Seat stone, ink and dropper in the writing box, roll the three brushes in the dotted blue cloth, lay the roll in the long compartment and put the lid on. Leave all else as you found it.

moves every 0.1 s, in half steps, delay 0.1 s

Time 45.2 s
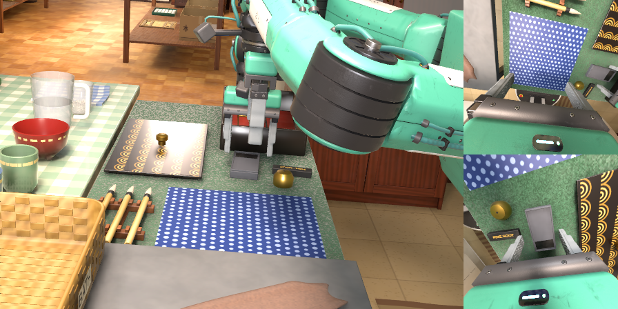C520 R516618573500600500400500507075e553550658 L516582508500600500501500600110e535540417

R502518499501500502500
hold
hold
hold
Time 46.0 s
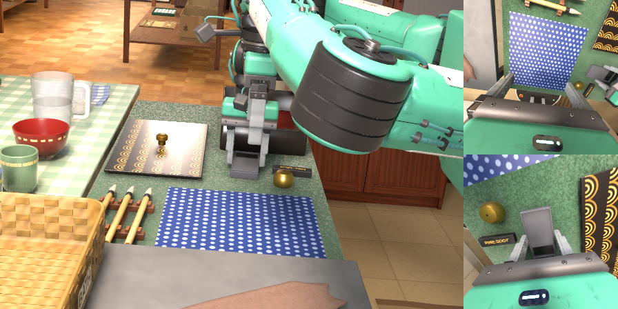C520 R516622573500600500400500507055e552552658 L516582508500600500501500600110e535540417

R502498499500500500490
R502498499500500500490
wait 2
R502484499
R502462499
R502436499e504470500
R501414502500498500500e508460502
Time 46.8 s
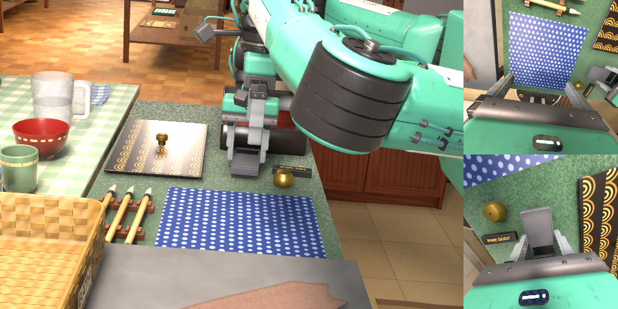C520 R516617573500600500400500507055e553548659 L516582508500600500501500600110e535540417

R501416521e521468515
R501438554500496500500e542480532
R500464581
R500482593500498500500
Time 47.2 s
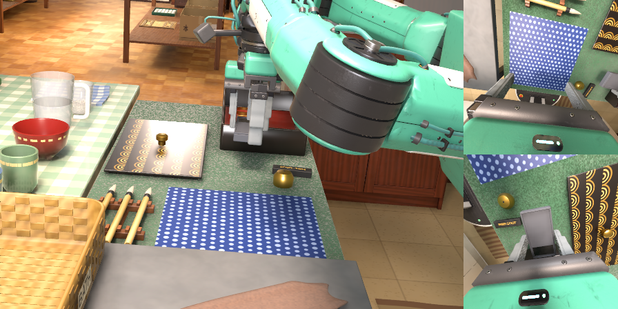C520 R516602579500600500400500505055e559543663 L516582507500600500501500600110e535541417

R502494596502498499500
R502498596503496501500
R502498592e564516540
R502496592500498500500e562512534
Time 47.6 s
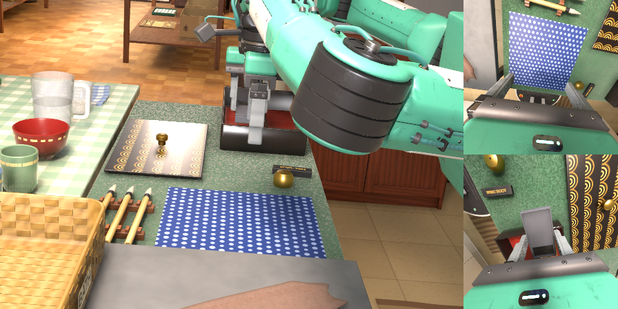C520 R516601600500600500400500503055e574547674 L516582508500600500501500600110e535541417

R503496579500498500500e552512526
R503496560e537510517
R500496533
R500496512
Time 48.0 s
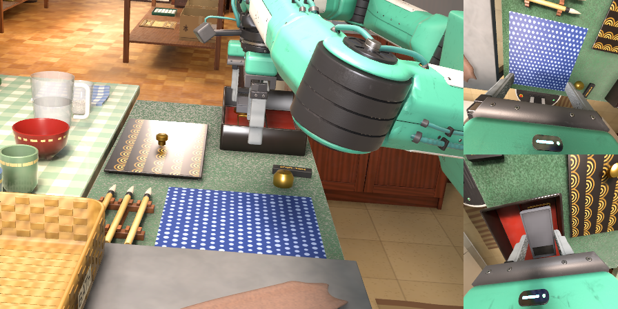C520 R517601618500600500400500502055e587550680 L516582508500600500501500600110e535540417

hold
hold
hold
hold
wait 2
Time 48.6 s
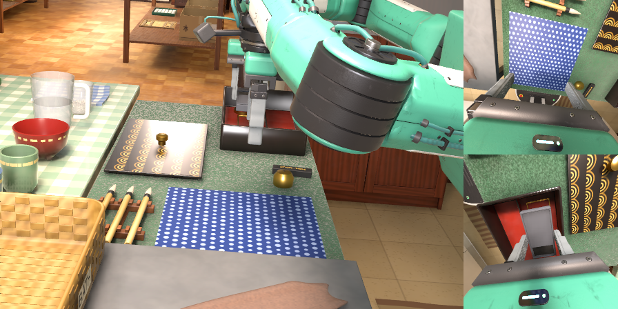C520 R517601619500600500400500502055e588550680 L516582508500600500501500600110e535540417

R498516494500498500500
R497538492
R497558495
R499562498
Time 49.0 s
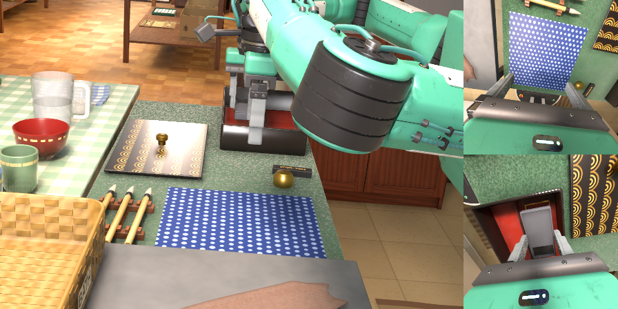C520 R516607619500600500400500501055e587551680 L516582508500600500501500600110e535540417

R502552499
R503532498
R503512498
R502500499
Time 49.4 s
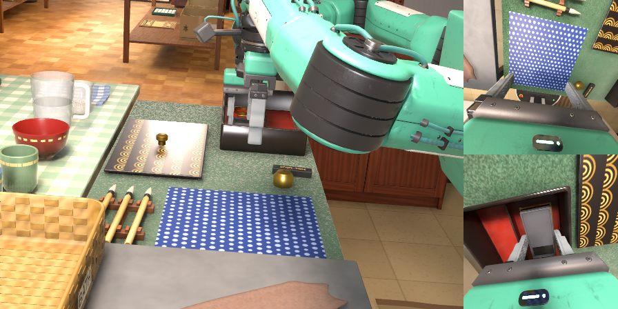C520 R516618618500600500400500501055e586555680 L516582508500600500501500600110e535540417

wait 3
R502498496
R502500496
R501502497
R501502497
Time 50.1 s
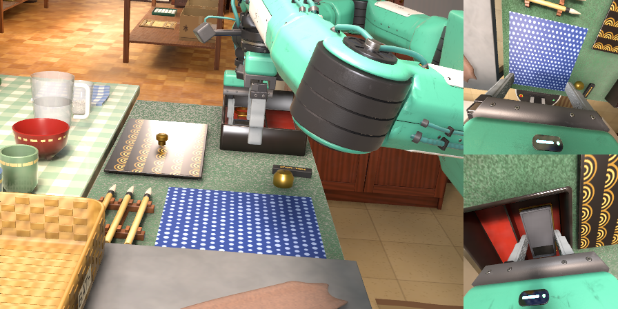C520 R516618618500600500400500501055e586555680 L516582508500600500501500600110e535540417

R502502499
R502502499
R502504499
R502502499
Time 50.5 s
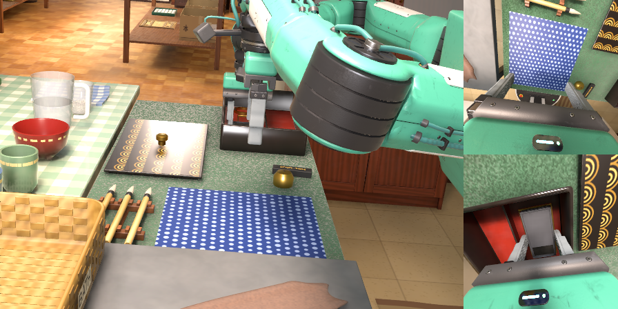C520 R516620618500600500400500501055e585555680 L516582508500600500501500600110e535540417

R502496499
hold
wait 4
R502496499500500500510
R502498499
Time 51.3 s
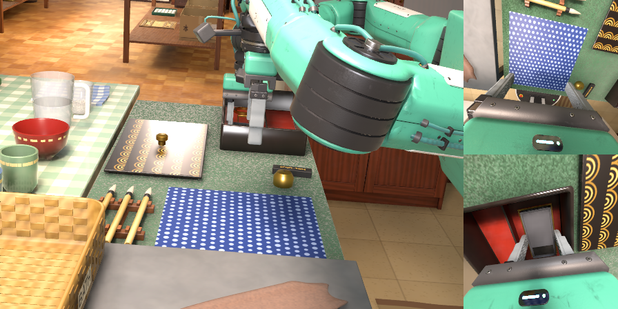C520 R515620618500600500400500501055e585556680 L516582508500600500501500600110e535540417

hold
hold
R503496498
R503478498
R502452499500500500467
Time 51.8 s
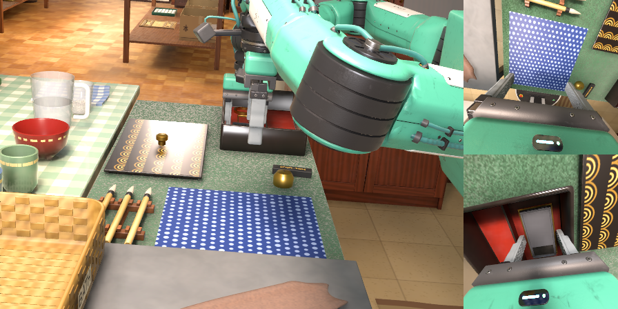C520 R516620618500600500400500501065e586555680 L516582508500600500501500600110e535540417

R502428496500508500500
R503412491502524499500
R514428470502540499500
R529462441500554500500e479480490
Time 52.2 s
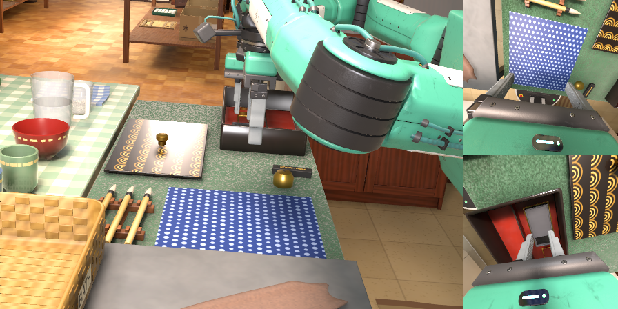C520 R516606618500600500400500509032e586553680 L516582508500600500501500600110e535540417

R538488423500560500500e468482483
R541496416500560500500e461484480
R542498414500560500500
R543498415500562500500
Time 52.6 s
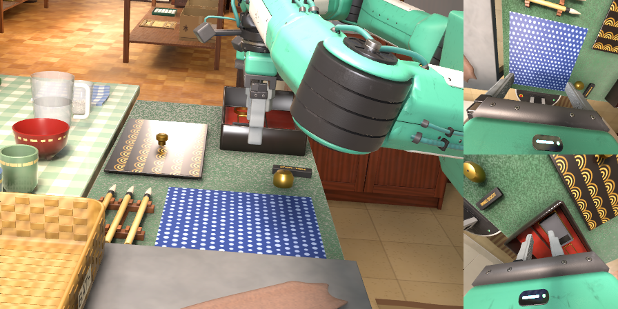C520 R524601600500600500417500555032e577548676 L516582508500600500501500600110e535540417

R541498416500562500500
R541498416499562498500
R541502416499562498500e440478455
R539506420500562500500e441476453
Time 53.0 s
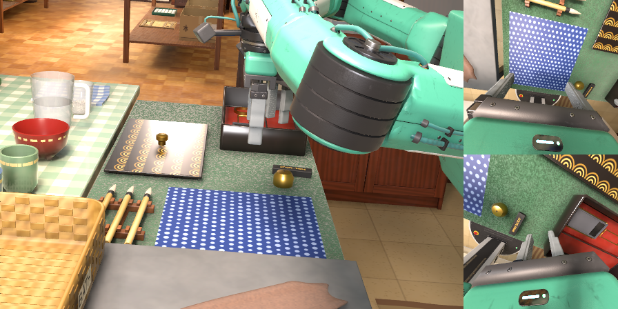C520 R532601584500600500446499584032e568545670 L516582508500600500501500600110e535540417

R533522436500562500500e448490457
R524544456500560500500e459506467
R514552474497552499500
R505548490497540499500
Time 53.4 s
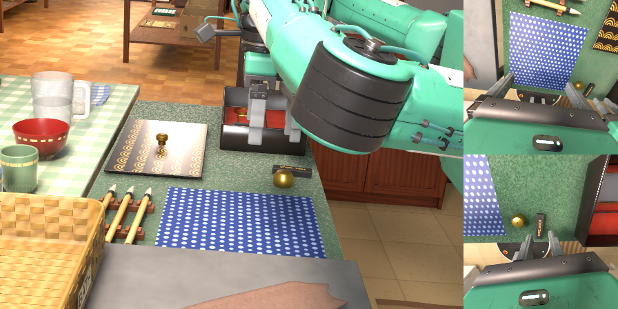C520 R539608569500600501495499600032e555544660 L516582508500600500501500600110e534540417

R502532499500526500500
hold
R502500499
hold
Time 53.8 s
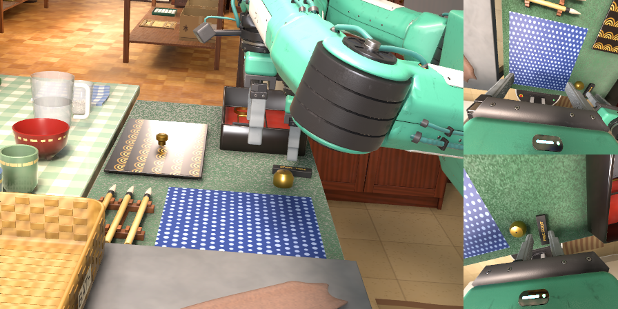C520 R539614569500600500511499599032e555546659 L516582508500600500501500600110e535540417

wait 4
R501500502
hold
R502498499
hold
R503502501500500500509
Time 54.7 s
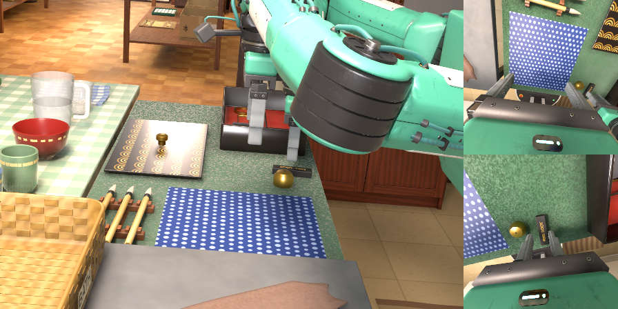C520 R539614569500600500510500599032e555546660 L516582508500600500501500600110e535540417

R508518505
R510532508498502501500
R506534506
R504528502
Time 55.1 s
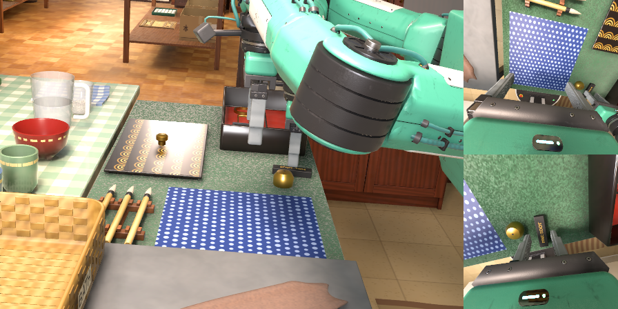C520 R540618570500600500511500599041e555548661 L516582508500600500501500600110e535540417

R503516498
hold
hold
R502498499500500500460
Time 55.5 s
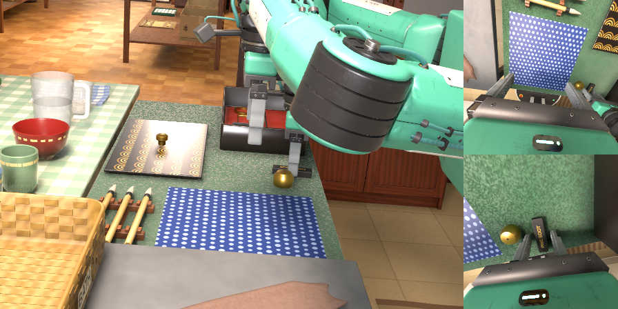C520 R540623570500600500511500599041e555551661 L516582508500600500501500600110e535540417

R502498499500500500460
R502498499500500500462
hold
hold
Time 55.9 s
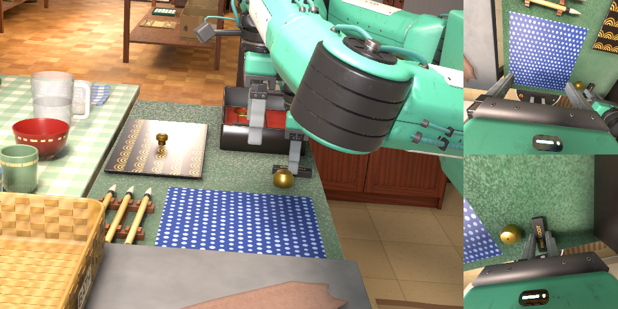C520 R540622570500600500511500599021e555551661 L516582508500600500501500600110e535540417

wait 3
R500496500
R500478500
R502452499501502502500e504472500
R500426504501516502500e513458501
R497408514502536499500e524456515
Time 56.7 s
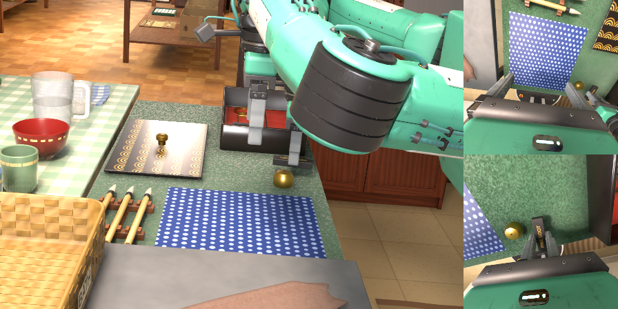C520 R540615570499600500514500599021e556548661 L516582508500600500501500600110e535540417

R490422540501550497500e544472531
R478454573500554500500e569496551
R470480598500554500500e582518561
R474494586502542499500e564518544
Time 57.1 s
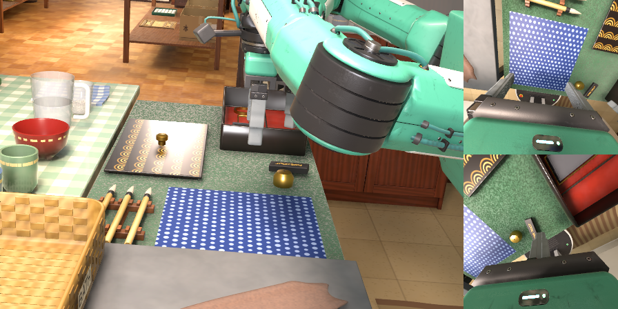C520 R536602582500600500549500587000e566542668 L516582508500600500501500600110e535540417

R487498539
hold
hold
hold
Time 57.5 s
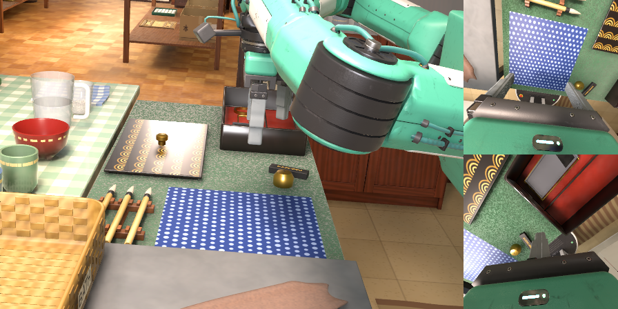C520 R534601590500600500560500580000e575544674 L516582508500600500501500600110e535540417

R508498478500494500537
R513500454500486500500
R517502430500480500500
R519510419500476500500
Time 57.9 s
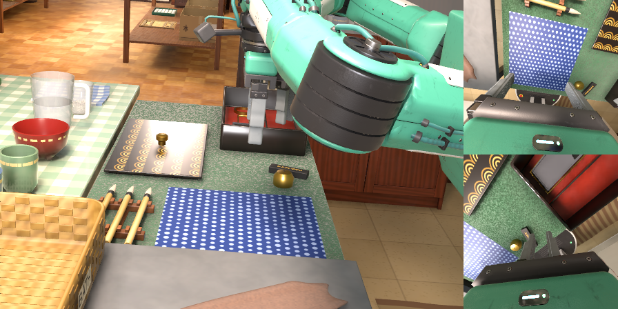C520 R536602581500600500553500585037e567542669 L516582508500600500501500600110e535540417

R519534426500470500500
R515554445498470501500e448514460
R508554471498478501500e468516473
R503540491500486500500
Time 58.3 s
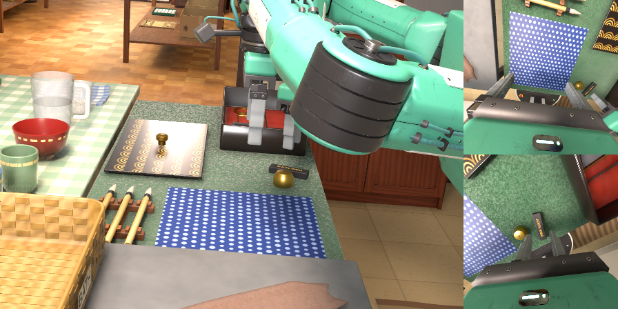C520 R538610570500600500536500593037e557543661 L516582508500600500501500600110e534540417

R504522500500492500500
hold
R502498499
hold
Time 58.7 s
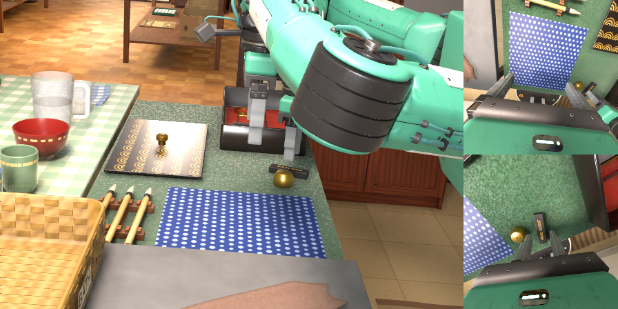C520 R539615569500600500531500595037e555545660 L516582508500600500501500600110e535540417

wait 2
R501516502500502500503
R502534503498502501500
R501538502
R501530502
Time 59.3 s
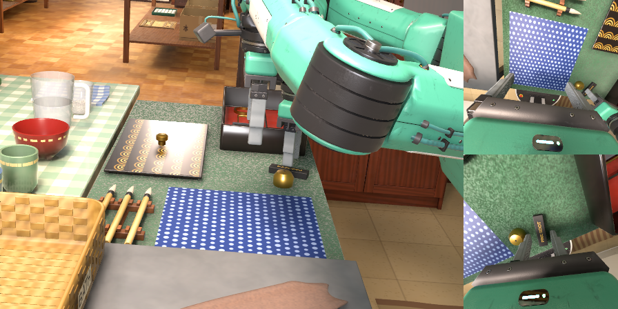C520 R539618570500600500532500595040e555548660 L516582508500600500501500600110e535540417

R502516499
hold
hold
hold
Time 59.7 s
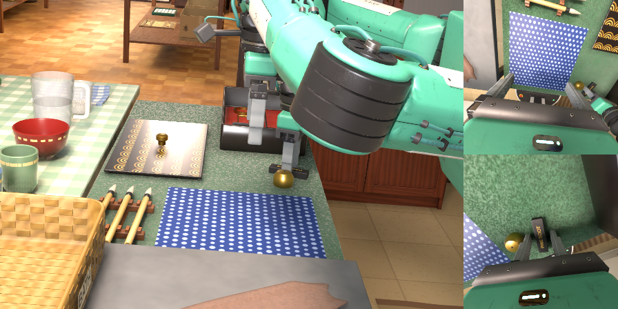C520 R538623570500600500532500595040e554550660 L516582508500600500501500600110e535540417

R502498499500500500460
hold
hold
hold
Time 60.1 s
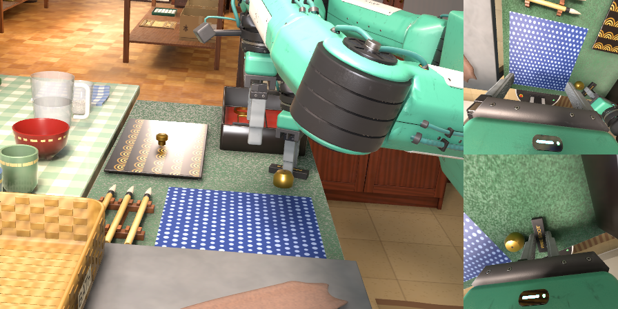C520 R538623570500600500532500595021e554550660 L516582508500600500501500600110e535540417

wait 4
R502482499500502500500
R502454499
R499426506500512500500
R497408514502530499500e523454514
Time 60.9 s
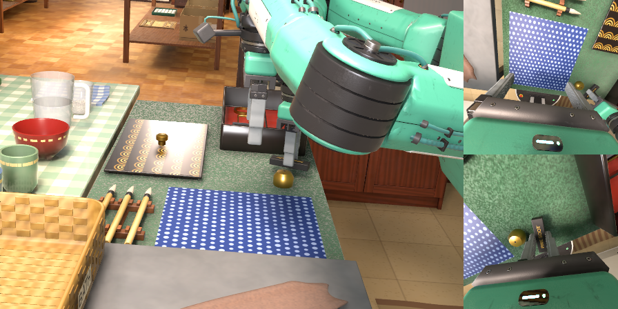C520 R538614570500600499536501593021e556546661 L516582508500600500501500600110e535540417

R491418537502542499500e541460526
R479450571500546500500
R474480596500546500500
R470492605502544499500
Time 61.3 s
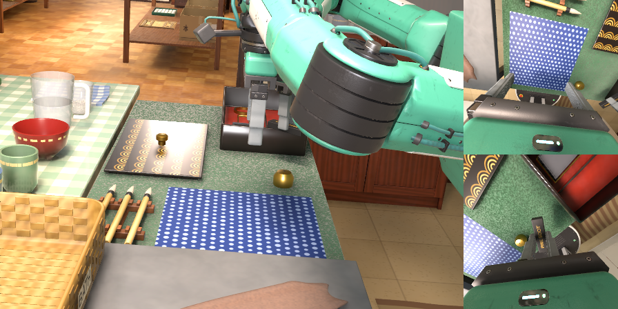C520 R535602581500600499561501579021e565542667 L516582508500600500501500600110e535540417

R468498606503542501500
R470500605503542501500e574518540
R472500604503542501500
R470498605503542501500
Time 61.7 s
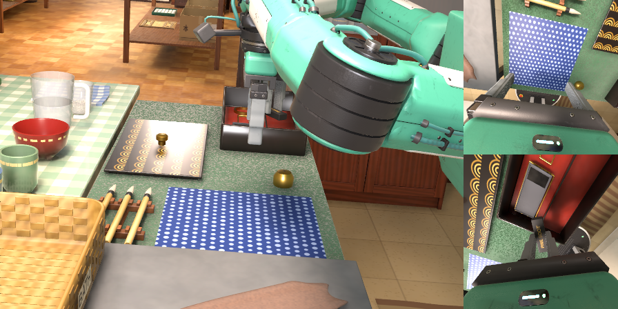C520 R527601608500600500586500551021e587548680 L516582508500600500501500600110e535540417

R469500603500542500500
R469500603500542500500
R470498605503542501500
R471498602503542501500
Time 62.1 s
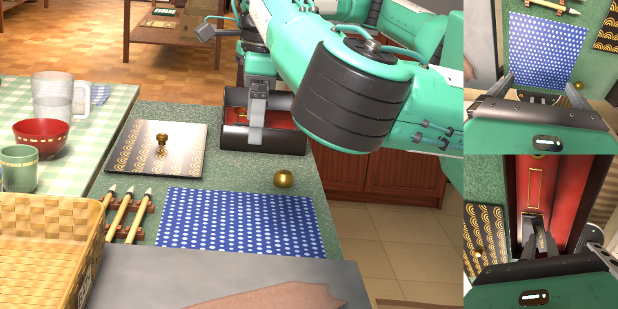C520 R521602629500600499597500525021e596552683 L516582508500600500501500600110e535540417

R474498588503536501500
R481498567503526501500
R488498541503516501500e506494501
R495498515
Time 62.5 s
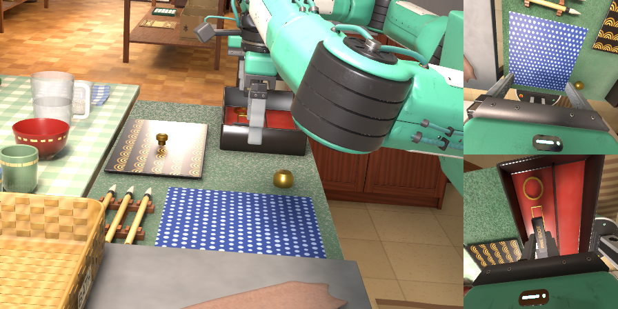C520 R516602646500600499600500500021e601554685 L516582508500600500501500600110e535540417

R500496500
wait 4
R501496497
hold
hold
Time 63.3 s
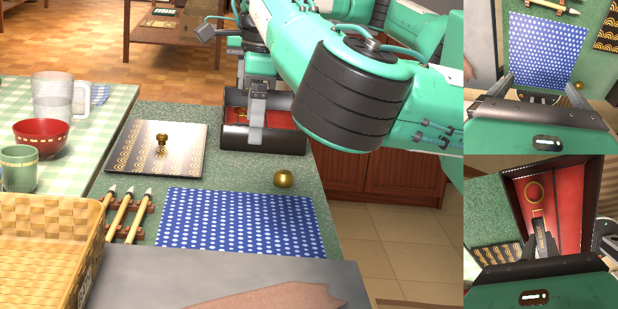C520 R516602647500600500600500499021e601553685 L516582508500600500501500600110e535540417

hold
R502518496
R501540494
R501558497
R501566497
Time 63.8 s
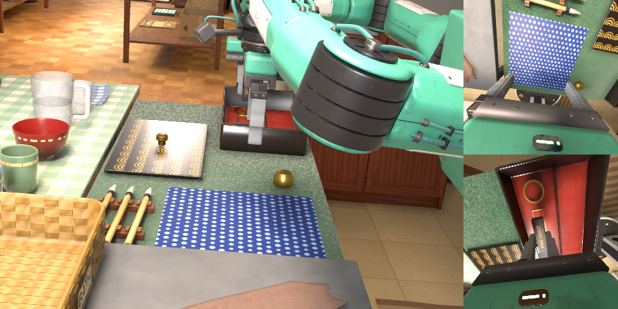C520 R516608647500600500600500499021e601555685 L516582508500600500501500600110e535540417

R503556498
R502534499
R502514499
R502502499
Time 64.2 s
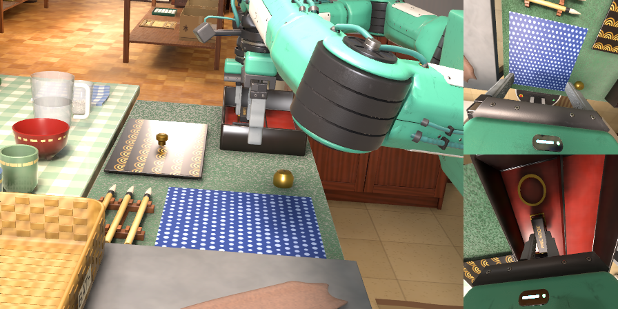C520 R516619647500600500600500499021e601556685 L516582508500600500501500600110e535540417

hold
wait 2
R502500496
R502502496
R502504499
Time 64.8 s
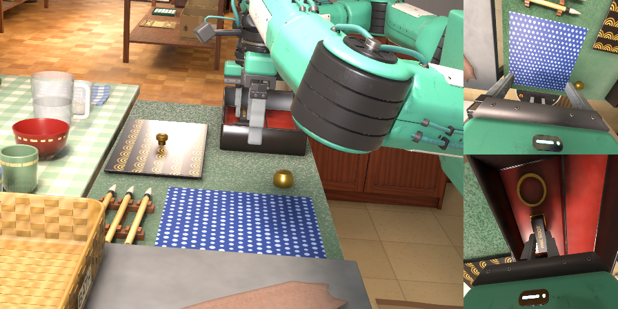C520 R516619647500600500600500499021e601556685 L516582508500600500501500600110e535540417

R502504499
R502504499
R502504499
R502504499
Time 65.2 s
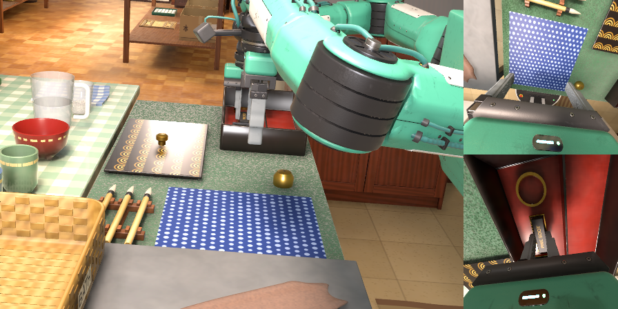C520 R516621647500600500600500499021e601556685 L516582508500600500501500600110e535540417

R502498499
hold
hold
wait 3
R501496497500500500511 L504498469
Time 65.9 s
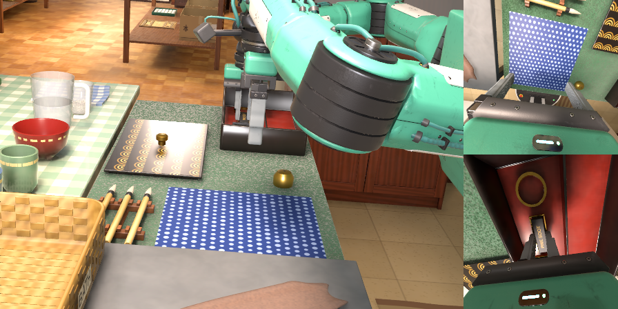C520 R516621647500600500600500499021e601557685 L516582508500600500501500600110e535540417

L505498442
L506500436
R502494499 L507500445
R503472501 L505498468
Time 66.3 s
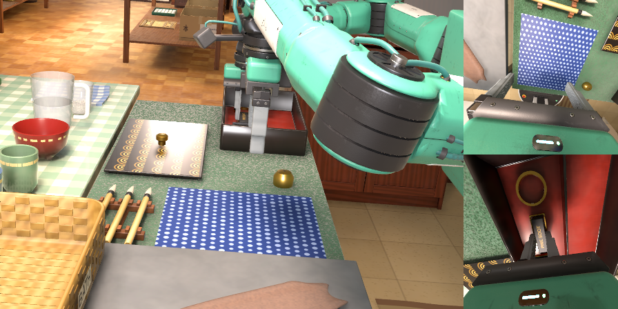C520 R515621646500600500600500499021e601556685 L516582497500600501501499600110e539542408

R502444499
R501420494
R505412485500500500526
R513436451
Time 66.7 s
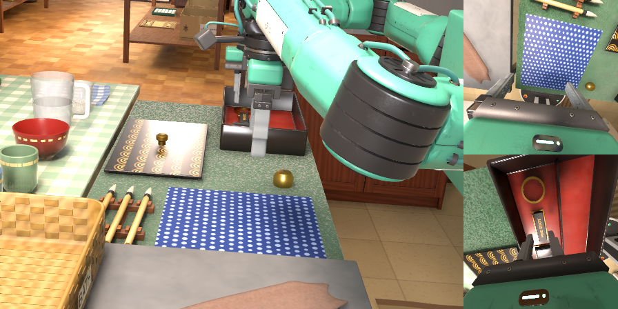C520 R516608646500600500600500499042e601555685 L516582494500600500501500600110e541543405

R521468415
R523490399e461480487
R522498398
R524498397
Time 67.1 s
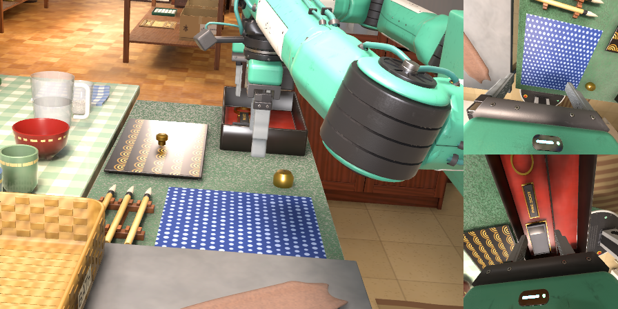C520 R520602628500600500600500499058e596552683 L516582494500600500501500600110e541543405

R525498398
R525498396
R524498397
R525498396500500500500e428476463
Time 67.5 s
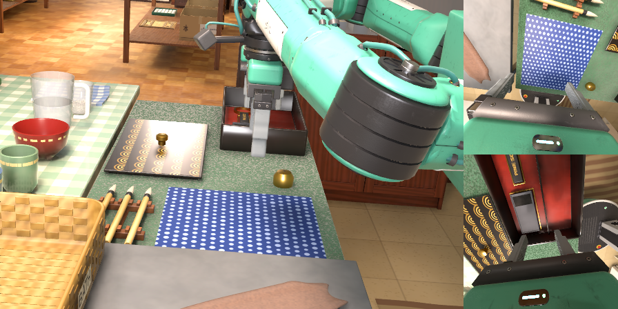C520 R525601603500600500600500499058e581548677 L516582494500600500501500600110e541543405

R525498398e427472457
R525498398e425474451
R525498398
R523498399
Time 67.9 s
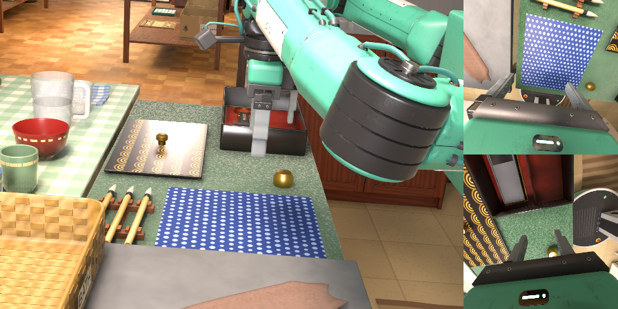C520 R530602583500600501600500499058e569543670 L516582494500600500501500600110e541543405

R523498402
R519504423e443484444
R514510448e471436447
R512514459e493380441
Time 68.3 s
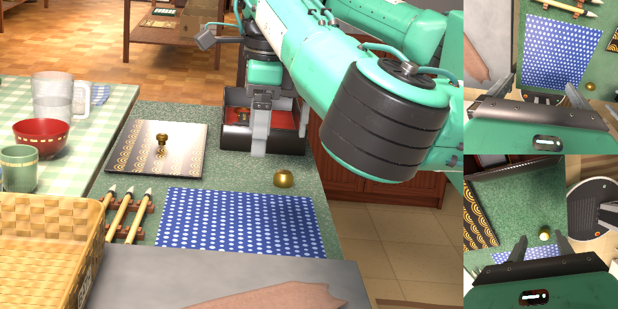C520 R534603563500600501600500499058e552534653 L516582494500600500501500600110e541542405

R511512462e501368428
R508516468e502392425
R505530478e498422430
R502534489e496450446
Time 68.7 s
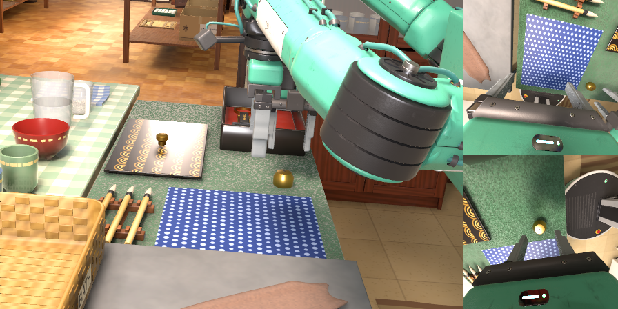C520 R535607557500600501600500499058e552513640 L516582494500600500501500600110e541542405

R502518496e497478473
Re500496496
hold
hold
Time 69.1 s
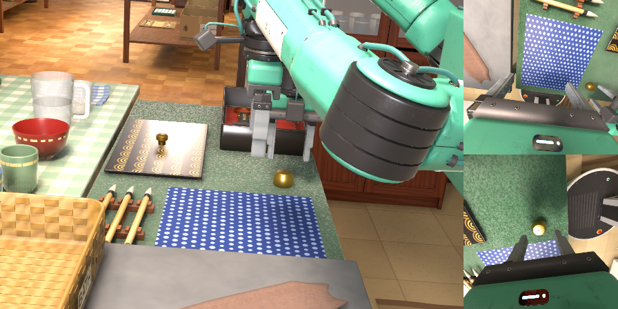C520 R535611556500600500600500499058e551506633 L516582494500600500501500600110e541543405

hold
hold
R501500502
R502500503
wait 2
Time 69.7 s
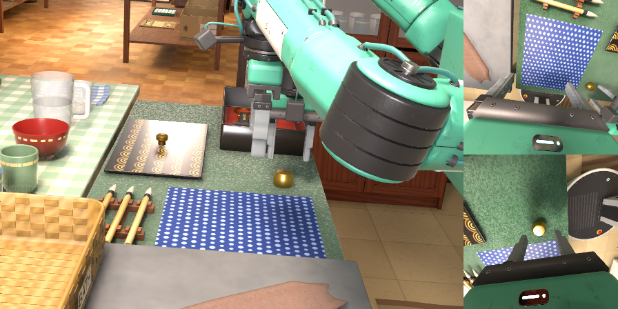C520 R535611556500600500600500499058e551506633 L516582494500600500501500600110e541543405

R497526499e489494479
R494552499497500499500e482484450
R496554498e483476437
R499542498e488476437
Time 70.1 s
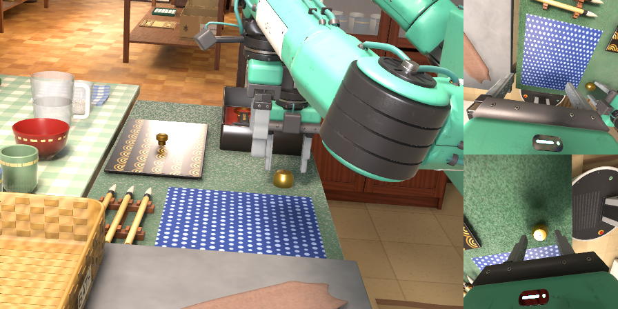C520 R534618556501600499600499499058e550504628 L516582494500600500501500600110e541542405

R502522499e493486459
R503504501e499496487
Re499502498
hold
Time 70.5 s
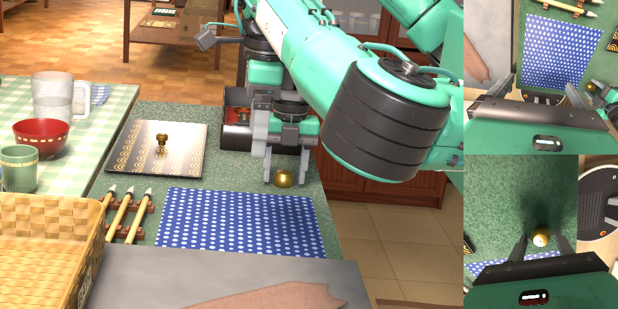C520 R534623556500600499600500499058e548500619 L516582494500600500501500600110e541542405

R502498499500500500460
R502498499500500500460
R501498502501500502460
R501498502501500502490
